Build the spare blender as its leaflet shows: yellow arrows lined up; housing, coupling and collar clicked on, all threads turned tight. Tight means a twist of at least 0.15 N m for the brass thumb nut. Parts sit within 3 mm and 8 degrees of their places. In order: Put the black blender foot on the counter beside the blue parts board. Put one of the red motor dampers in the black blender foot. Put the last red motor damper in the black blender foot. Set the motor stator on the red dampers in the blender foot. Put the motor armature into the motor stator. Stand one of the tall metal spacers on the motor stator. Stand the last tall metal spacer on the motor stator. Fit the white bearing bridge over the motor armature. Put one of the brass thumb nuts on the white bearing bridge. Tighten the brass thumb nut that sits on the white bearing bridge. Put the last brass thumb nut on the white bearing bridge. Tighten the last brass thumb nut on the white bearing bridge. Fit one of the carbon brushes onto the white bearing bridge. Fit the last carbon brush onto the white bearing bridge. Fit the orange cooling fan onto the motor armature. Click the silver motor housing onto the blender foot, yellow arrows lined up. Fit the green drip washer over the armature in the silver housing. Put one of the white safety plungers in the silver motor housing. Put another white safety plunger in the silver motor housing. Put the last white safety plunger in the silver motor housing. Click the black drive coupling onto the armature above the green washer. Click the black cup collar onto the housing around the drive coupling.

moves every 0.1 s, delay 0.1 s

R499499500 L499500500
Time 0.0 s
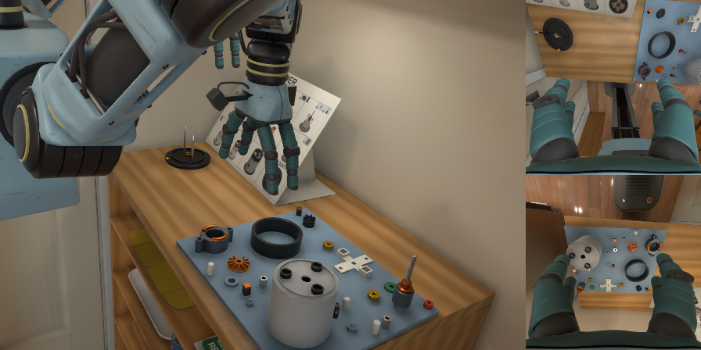C526 R505579415500600500442500582112t519434631i519566631m481566631r481434631e489506342 L479555494500600500558500418112t519566631i519434631m481434631r481566631e408515519

B499498506
B497494520
R498500499 L498499499 B495488538
B494484551
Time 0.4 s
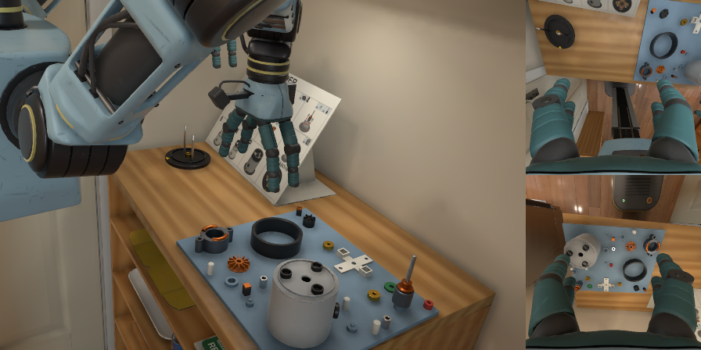C526 R505579418500600500439500579112t519434631i519566631m481566631r481434631e491506343 L476556495500600500561500421112t519566631i519434631m481434631r481566631e405515517

B493482557
B493483555
B494486546
B496491530
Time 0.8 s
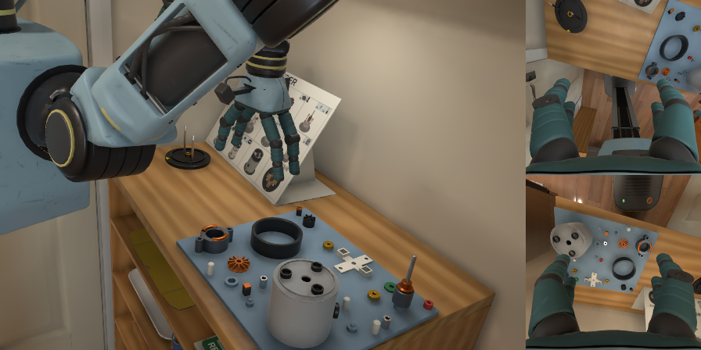C526 R505579426500600500427500568112t519434631i519566631m481566631r481434631e503506350 L463555498500600500573500432112t519566631i519434631m481434631r481566631e390515509

hold
hold
hold
hold
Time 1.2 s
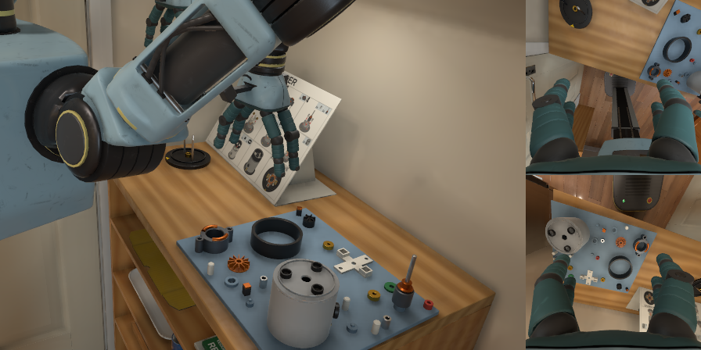C526 R505579428500600500424500566112t519434631i519566631m481566631r481434631e506506353 L460556499500600500576500434112t519566631i519434631m481434631r481566631e385515506

hold
hold
hold
hold
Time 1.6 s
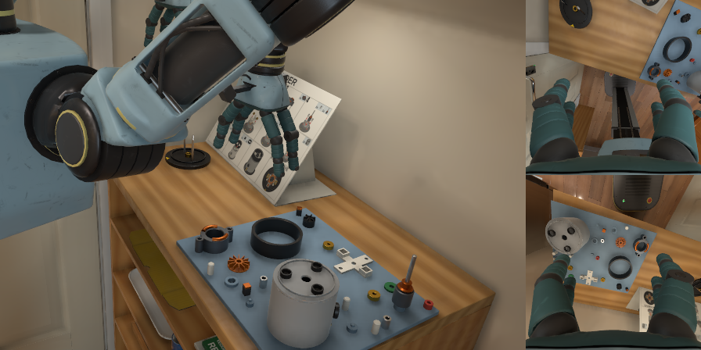C526 R504579428500600500424500566112t519434631i519566631m481566631r481434631e506506353 L460555498500600500575500434112t519566631i519434631m481434631r481566631e385515506

L499508508500501500500
L498516516500502500500
L498528528500504500500
L498536537500506500500
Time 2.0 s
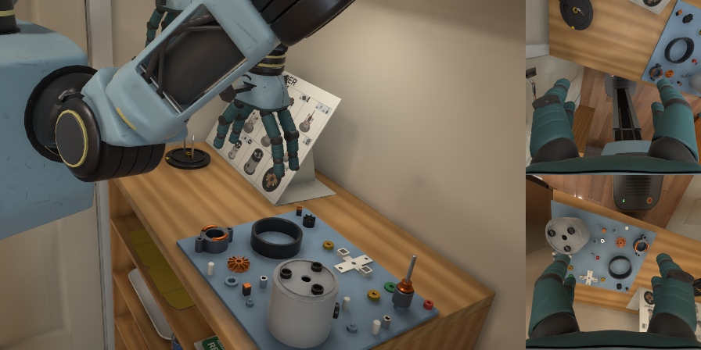C526 R505579428500600500424500566112t519434631i519566631m481566631r481434631e506506353 L460560503500600500574500433112t519566631i519434631m481434631r481566631e385517508

L498543544500508500500
L498546547500510499500
L498548548501511499500
L498548548501511499500
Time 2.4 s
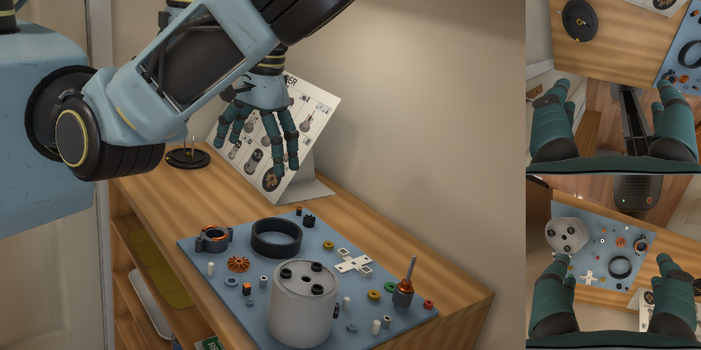C526 R505579428500600500424500566112t519434631i519566631m481566631r481434631e506506353 L460572515500600499568499427112t519566631i519434631m481434631r481566631e384523511

L498548548501512500500e503523509
L498548548501512500500e506523508
L499549549501512500500e508523506
L499549549501512499500
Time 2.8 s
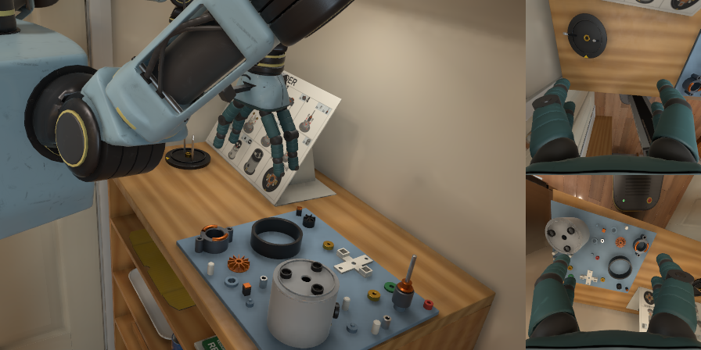C526 R504579428500600500424500566112t519434631i519566631m481566631r481434631e506506353 L459588531500600499558500419112t519566631i519434631m481434631r481566631e384531515

L499548549501511499500
L498547547501510499500
L498544543501509499500
L498540537501507499500
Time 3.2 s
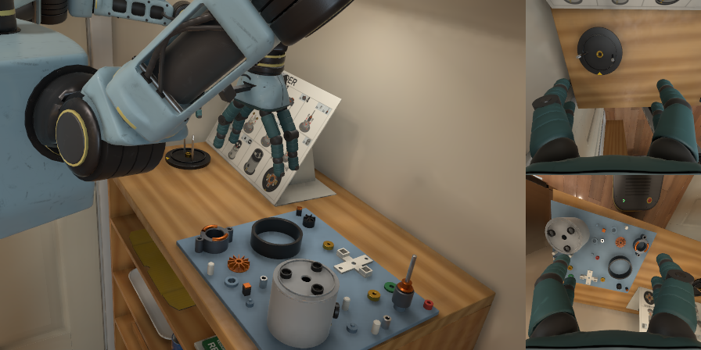C526 R504579428500600500425500566112t519434631i519566631m481566631r481434631e506506353 L458604547500600499548499412112t519566631i519434631m481434631r481566631e388540517

L499533527501505500500
L499526518502503500500
L500516509
hold
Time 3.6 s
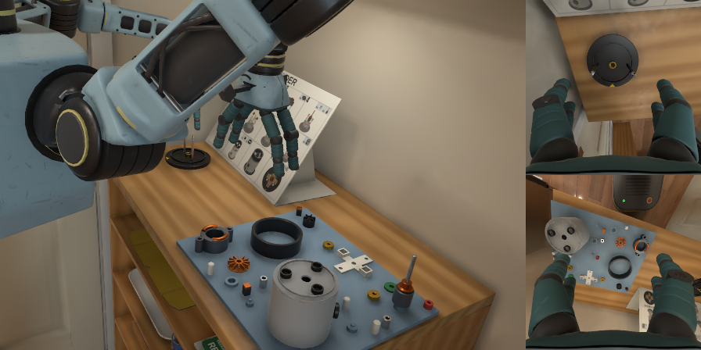C526 R504579428500600500424500566112t519434631i519566631m481566631r481434631e506506353 L458615556499600499543500410112t519566631i519434631m481434631r481566631e393548517

L499502501501501499500
hold
hold
L499499499
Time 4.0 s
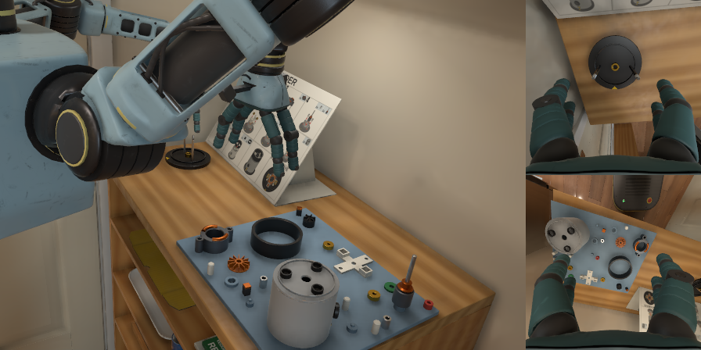C526 R504579428500600500424500566112t519434631i519566631m481566631r481434631e506506353 L458616557500600500542500409112t519566631i519434631m481434631r481566631e393548517

hold
hold
L499498498
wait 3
L499508497t500495500i500505500m500505500r500495500
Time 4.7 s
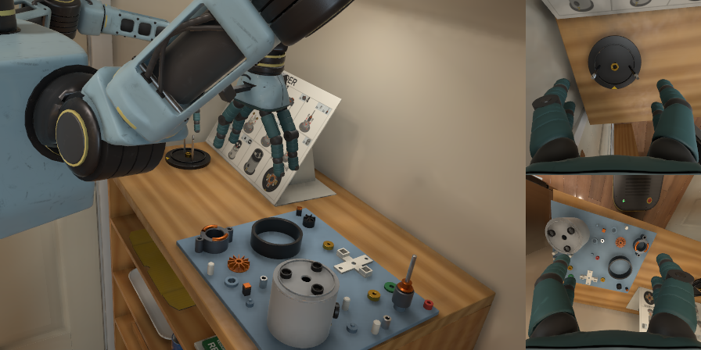C526 R504579428500600500424500566112t519434631i519566631m481566631r481434631e506506353 L458615557500600500542500409112t519566631i519434631m481434631r481566631e393548517

L499518496
L498526496t500495500i500505500m500505500r500495500
L499528497t500495500i500505500m500505500r500495500
L499523499t500495500i500505500m500505500r500495500
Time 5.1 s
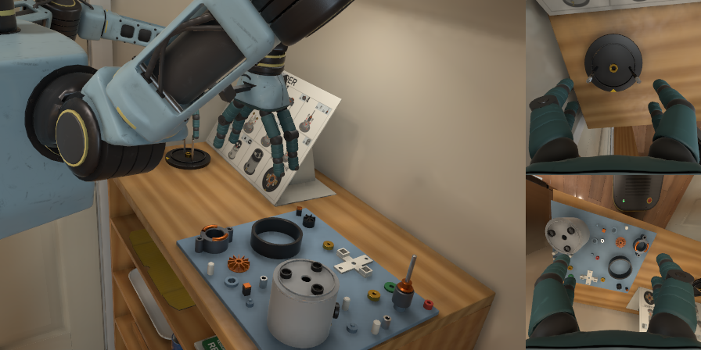C526 R504579428500600500424500566112t519434631i519566631m481566631r481434631e506506353 L458621556500600500542500409105t519560631i519439631m481439631r481561631e393550517

L499517499t500496500i500504500m500504500r500495500
Lt500496500i500504500m500504500r500496500
Lt500496500i500504500m500504500r500496500
Lt500496500i500504500m500504500r500496500
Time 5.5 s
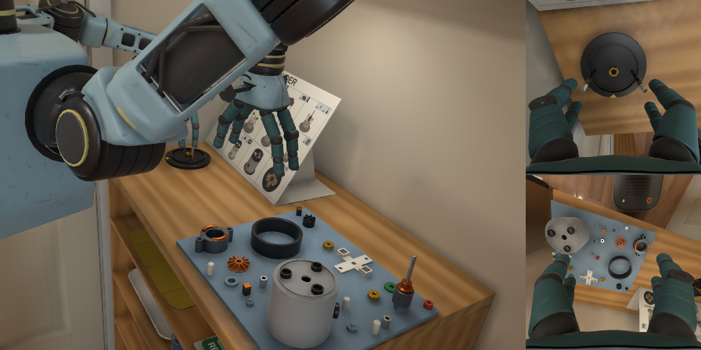C526 R504579428500600500424500566112t519434631i519566631m481566631r481434631e506506353 L458627556500600500542500409094t519555631i519445631m481445631r481555631e394553517

L499500499t500496500i500504500m500504500r500496500
Lt500496500i500504500m500504500r500496500
Lt500496500i500504500m500504500r500496500
Lt500496500i500504500m500504500r500496500
Lt500495500i500504500m500504500r500496500
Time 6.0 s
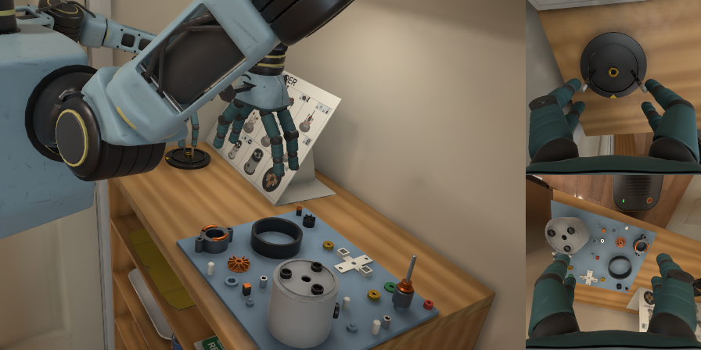C526 R504579428500600500424500566112t519434631i519566631m481566631r481434631e506506353 L458627556500600500542500409082t519549631i519450631m481450631r481550631e394553517

Lt500495500i500504500m500504500r500496500
Lt500495500i500504500m500504500r500496500
Lt500501500i500504500m500504500r500496500
Li500499500m500504500r500496500
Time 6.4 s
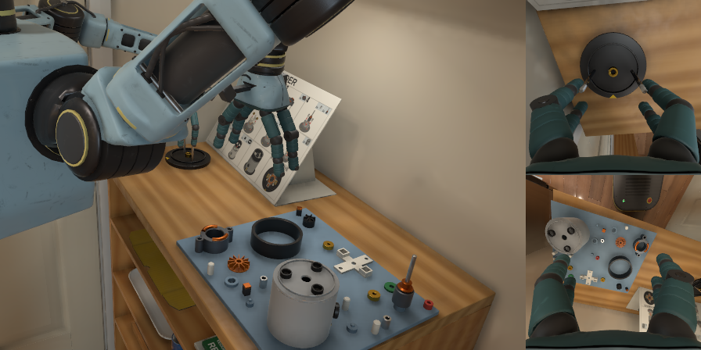C526 R504579428500600500424500566112t519434631i519566631m481566631r481434631e506506353 L458627556500600500542500409075t519545631i519453631m481454631r481546631e394553517

Li500499500m500504500r500495500
Lm500504500
Lm500505500r500495500
Lm500505500r500495500
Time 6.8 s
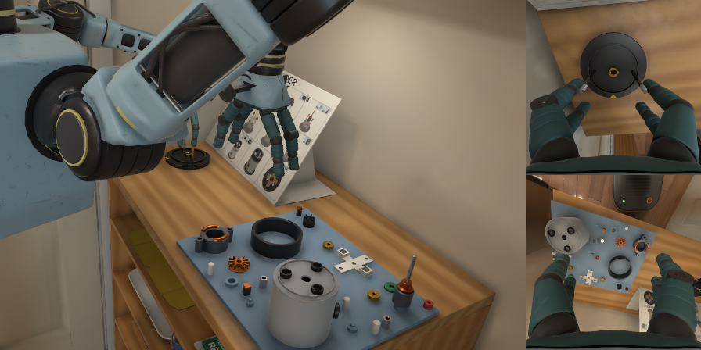C526 R504579428500600500424500566112t519434631i519566631m481566631r481434631e506506353 L458627556500600500542500409078t519547631i519453631m481458631r481541631e394553517

Lm500505500r500495500
Lm500505500r500495500
Lm500505500r500495500
Lm500505500r500495500
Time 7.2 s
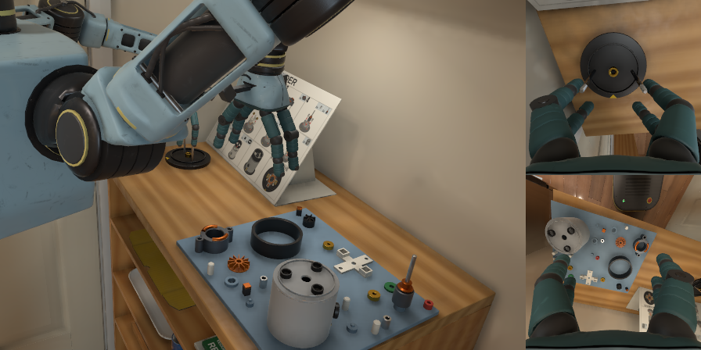C526 R504579428500600500424500566112t519434631i519566631m481566631r481434631e506506353 L458627556500600500542500409078t519547631i519453631m481464631r481536631e394553517

Lm500505500r500495500
Lm500505500r500495500
Lm500505500r500495500
Lm500505500r500495500
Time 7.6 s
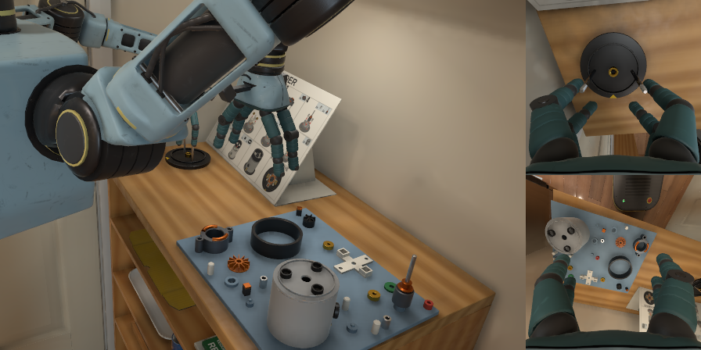C526 R504579428500600500424500566112t519434631i519566631m481566631r481434631e506506353 L458627556500600500542500409078t519547631i519453631m481469631r481531631e394553517

Lm500506500r500494500
Lm500506500r500494500
Lm500506500r500494500
Lm500506500r500494500
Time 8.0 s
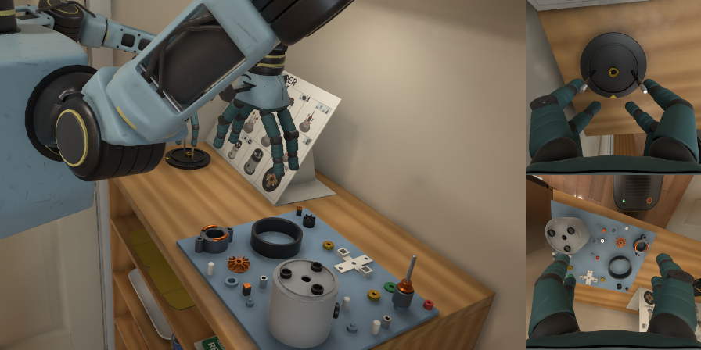C526 R504579428500600500424500566112t519434631i519566631m481566631r481434631e506506353 L458627556500600500542500409078t519547631i519453631m481475631r481525631e394553517

Lm500506500r500494500
Lm500506500r500494500
Lm500506500r500494500
Lm500506500r500494500
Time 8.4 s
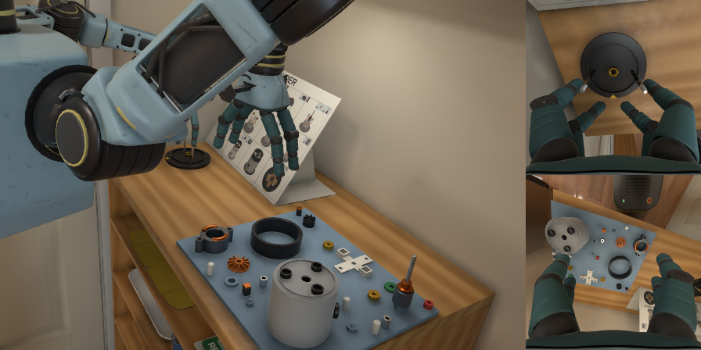C526 R504579428500600500424500566112t519434631i519566631m481566631r481434631e506506353 L458627556500600500542500409078t519547631i519453631m481481631r481518631e394553517

Lm500506500r500494500
Lm500506500r500494500
Lm500506500r500494500
Lm500506500r500494500
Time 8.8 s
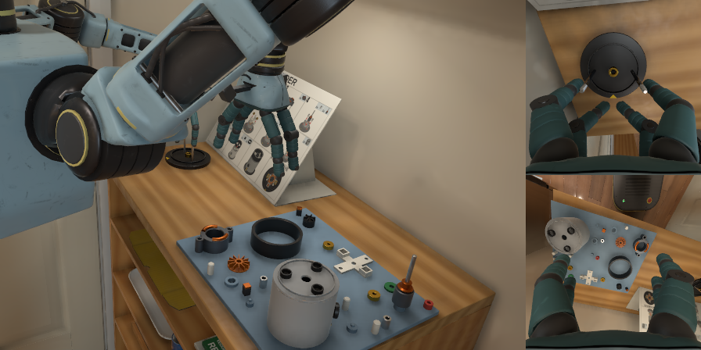C526 R504579428500600500424500566112t519434631i519566631m481566631r481434631e506506353 L458627556500600500542500409078t519547631i519453631m481488631r481511631e394553517

Lm500506500r500494500
Lt500494500i500509500m500508496r500492496
Lt500484499i500523498m500518489r500482489
Lt500499500i500501500m500503499r500497499
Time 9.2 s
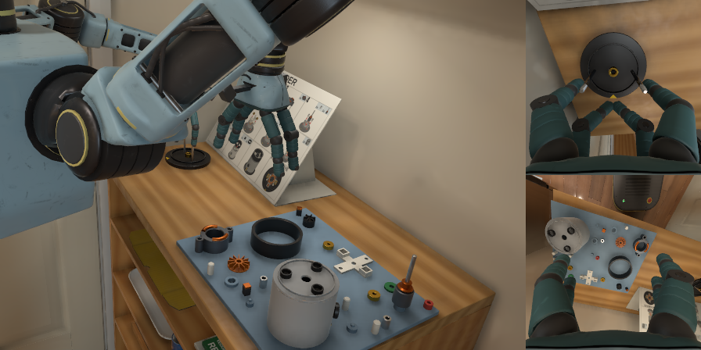C526 R504579428500600500424500566112t519434631i519566631m481566631r481434631e506506353 L458627556500600500542500409074t519545631i519455631m481494631r481506631e394553517

Lt500492500i500513500m500514494r500486494
Lt500483499i500527497m500524486r500476486
Lt500476497i500536494m500531479r500469479
hold
Lt500476497i500537493m500532479r500469479
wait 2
L500492497
L500486494500499500500
L502481486
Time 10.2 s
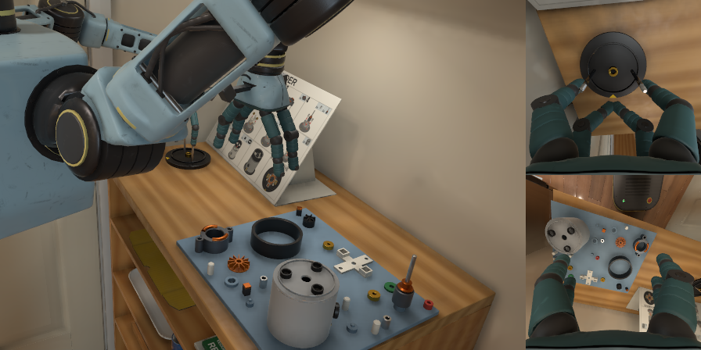C526 R504579428500600500424500566112t519434631i519566631m481566631r481434631e506506353 L458626555500600500542500409071t518543631i519456631m481495631r481505631e393553517

L504480476
L508482464500499500500
L511487453500498500500
L514492446e503488498
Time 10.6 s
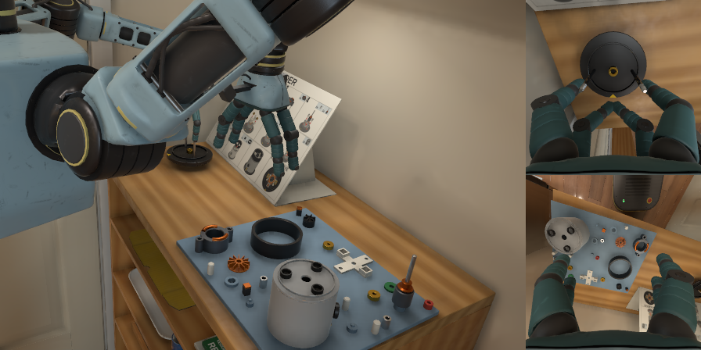C526 R504579428500600500425500566112t519434631i519566631m481566631r481434631e506506353 L459621549500600500543500410071t518543631i519456631m481495631r481505631e391549517

L515494441499497500500e506487496
L516495439499497500500
L516495437499497500500
L515495437499497500500
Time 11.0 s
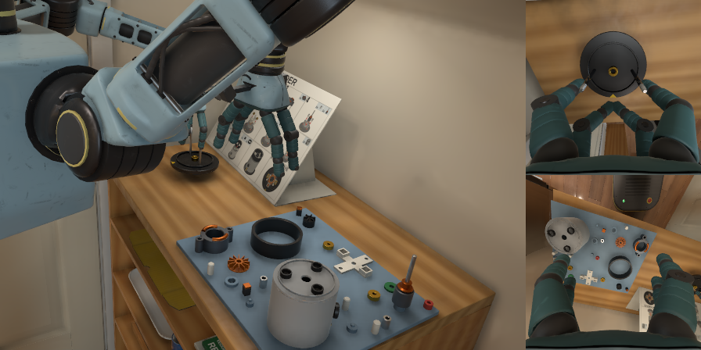C526 R504579428500600500424500566112t519434631i519566631m481566631r481434631e506507353 L466619529500600501546501411071t518543631i519456631m481495631r481505631e393544516

L515495437499497500500
L515496438499497500500
L516496438500497500500
L515496439500497499500
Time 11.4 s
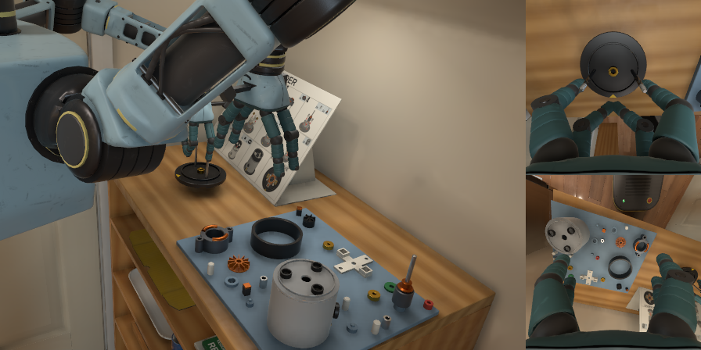C526 R504579428500600500424500566112t519434631i519566631m481566631r481434631e506507353 L472618509499600500549500413071t518543631i519456631m481495631r481505631e400542513

L514496442
L512497448499498499500
L511498455
L508502466
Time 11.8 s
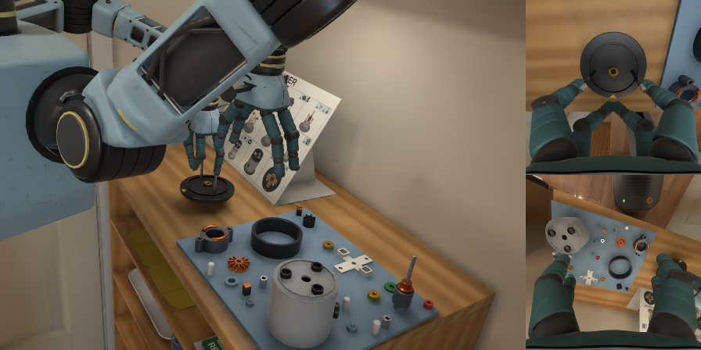C526 R505579428500600500424500566112t519434631i519566631m481566631r481434631e506507353 L478617493500600500551500414071t518543631i519456631m481495631r481505631e406541510

L505505475
L502505486
L500502493
hold
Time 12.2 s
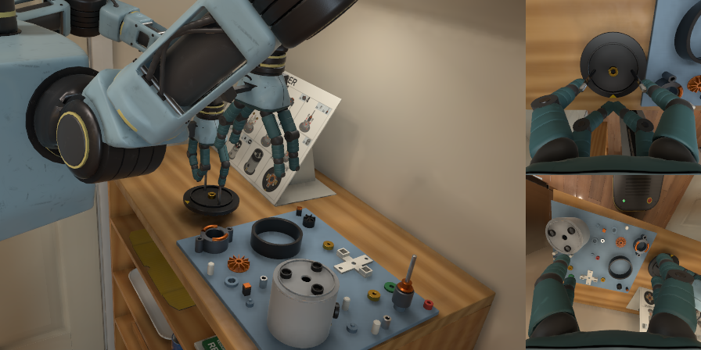C526 R505579428500600500424500566112t519434631i519566631m481566631r481434631e506507353 L481619484500600500552500414071t518543631i519456631m481495631r481505631e411542507

hold
hold
hold
hold
